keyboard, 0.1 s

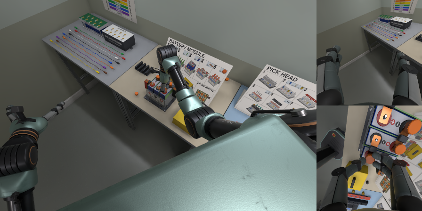R 37 637 496, 0 100 0, 27 0 96, 14, tips 0 -16 145, 12 15 146, -12 15 146. L -445 452 262, -40 37 84, 91 25 32, 126, tips 0 75 145, 12 -74 147, -12 -74 147. Base. Camera 801, 0 86 51, 100 0 0

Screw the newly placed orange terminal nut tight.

R> e12 x13
